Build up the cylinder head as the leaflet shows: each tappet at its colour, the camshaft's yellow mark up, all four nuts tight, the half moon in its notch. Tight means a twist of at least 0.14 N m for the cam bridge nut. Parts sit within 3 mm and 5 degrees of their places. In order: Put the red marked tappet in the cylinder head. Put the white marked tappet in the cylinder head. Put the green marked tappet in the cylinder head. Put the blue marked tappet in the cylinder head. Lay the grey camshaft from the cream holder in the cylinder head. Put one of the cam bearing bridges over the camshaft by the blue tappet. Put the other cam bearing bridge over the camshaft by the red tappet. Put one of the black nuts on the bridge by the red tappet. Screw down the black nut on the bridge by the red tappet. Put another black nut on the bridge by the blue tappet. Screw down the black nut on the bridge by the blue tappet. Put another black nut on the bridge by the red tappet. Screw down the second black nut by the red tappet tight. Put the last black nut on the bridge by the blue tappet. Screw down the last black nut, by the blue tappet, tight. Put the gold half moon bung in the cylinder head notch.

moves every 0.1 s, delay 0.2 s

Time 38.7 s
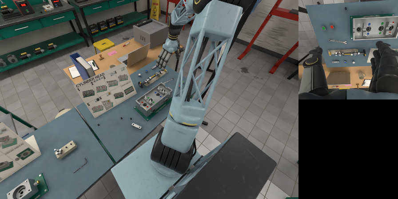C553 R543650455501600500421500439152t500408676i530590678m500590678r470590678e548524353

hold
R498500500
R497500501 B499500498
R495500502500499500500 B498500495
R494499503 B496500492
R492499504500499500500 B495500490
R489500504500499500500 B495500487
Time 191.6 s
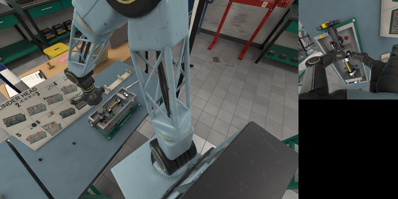C553 R430660357501600500439500579013t500481658i530624657m500517660r470625657e502509317

R501500501500455500500
R500500500500455500500
R500500500499454500500
R500500500499454500500
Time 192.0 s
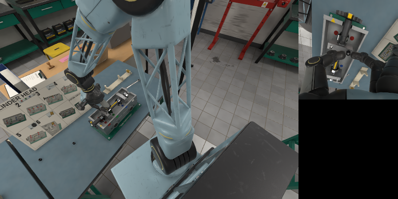C553 R430660357501600501403500525013t500481658i530624657m500517660r470625657e503509319

R500500500500455500500e507502511
R500500500500459500500
R500500500500475500500
R500500500500491500500
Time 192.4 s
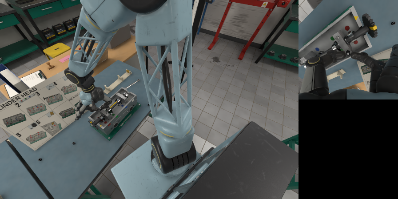C553 R430660357500600500409500459013t500481658i530624657m500517660r470625657e505510323

hold
hold
R501500500500502500500t500502500m500497500
Rt500505500m500494500
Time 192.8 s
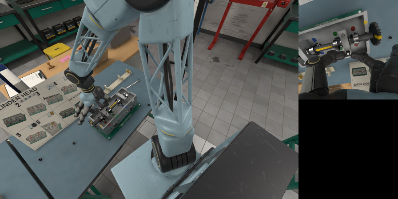C553 R430660357500600500420501440013t500481658i530624657m500517660r470625657e507510324

R500499500500502500500
R500499501500505500500t500505500m500494500
R500500501500520500500t500500499m500498499
R500500500500535500500t500502497i500498502m500494496r500499501
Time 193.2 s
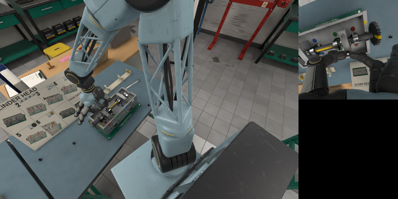C553 R430660357501600500418501442006t500484659i530624657m500513661r470625657e506510324

R500501500500544500500t500504496i500493506m500491494r500495505
R501500500500546500500t500505497i500493506m500489494r500492507
R501500500500546500500i500492506r500492507
R501500500500545500500t500505497i500492506r500492506
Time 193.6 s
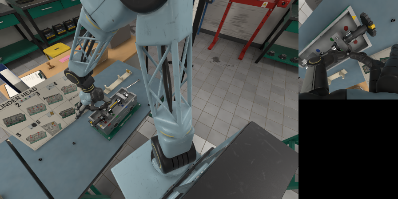C553 R430660357501600500401501489006t500484658i530620661m500513661r470622660e504510321

R501500500500545500500i500492506r500492506
R501500500500545500500i500492505r500493505
R501500500500545500500i500492505r500493505
R501500500500545500500i500492505r500496502
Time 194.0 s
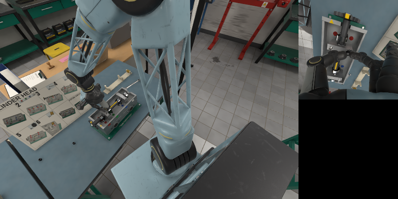C553 R430660357501600500415501552006t500484658i530611668m500513661r470612668e502509318

R501500500501545500500i500492505
R501500499501545500500
R501500499500546500500
R501500499500546500500
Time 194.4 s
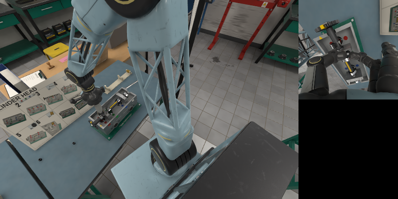C553 R430660357500600501464500593005t500484658i530601674m500513661r470603674e501509315

R501500499500545500500
R501500499500545500500
R501500499500545500500
R500500498500545500500
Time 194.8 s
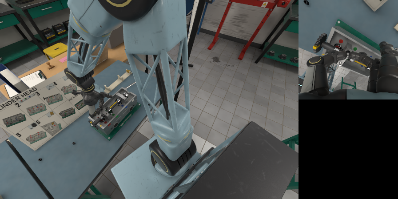C553 R430660357500600501521499598006t500484658i530599675m500513661r470601675e500509314

R500500498500545500500
R500500498500545500500
R500500498500545500500
R500500499500545500500
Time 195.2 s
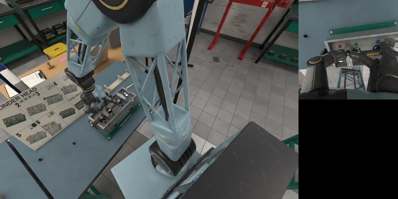C553 R430661357500600500582499558005t500484658i530599675m500513661r470601675e498509311

R500500499500545500500
R499500499500545500500
R499500499500544500500
R499500499500532500500
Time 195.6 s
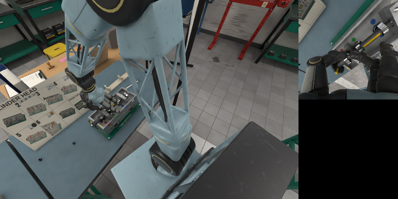C553 R430661357500600501600500504005t500484658i530599675m500513661r470601675e497508310

R499500499500515500500
hold
hold
Rm500490494r500506497
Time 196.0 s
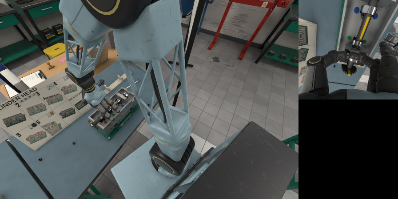C553 R430661357500600501591500459005t500484658i530599675m500513661r470601675e496508308

R499500499500497500500t500502499m500496498r500503498
R499500499500483500500t500499500m500500501r500499500
R499500499500466500500m500501500r500496502
R499500500500457500500m500501500r500499501
